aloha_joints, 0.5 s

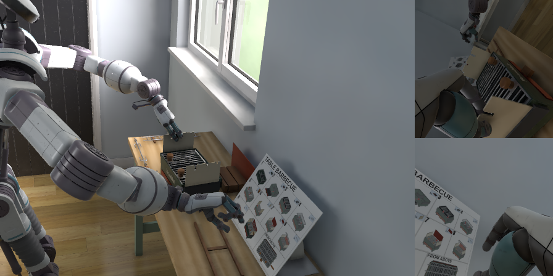R joints 83 75 -115 110 -22 -76 125, 646 -569 177, 59 -41 -70, 57 -40 72, 24, tips 21 27 153, 22 89 155, 8 54 93. L joints 76 51 -83 109 74 -33 -43, 667 68 207, 51 -9 -85, 2 100 -10, 1, tips 21 -47 153, 30 -68 155, 6 -69 154. Torso joints 561. Base. Camera 43 -1601 1053, 38 82 -43, 92 -39 7
[1.328, 0.887, -1.454, 1.908, 1.298, -0.577, -0.743, 0.01, 0.021, -0.047, 0.153, 0.030, -0.068, 0.155, 0.006, -0.069, 0.154, 1.446, 1.306, -2.004, 1.922, -0.379, -1.324, 2.175, 0.20, 0.021, 0.027, 0.153, 0.022, 0.089, 0.155, 0.008, 0.054, 0.093, 0.561, 0.000, 0.000, 0.000]

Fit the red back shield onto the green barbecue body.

[1.328, 0.887, -1.454, 1.908, 1.298, -0.577, -0.743, 0.17, 0.022, -0.038, 0.153, 0.030, -0.079, 0.154, 0.006, -0.078, 0.155, 1.447, 1.307, -2.004, 1.923, -0.379, -1.324, 2.175, 0.20, 0.020, 0.027, 0.153, 0.022, 0.089, 0.154, 0.008, 0.055, 0.092, 0.561, 0.000, 0.000, 0.000]
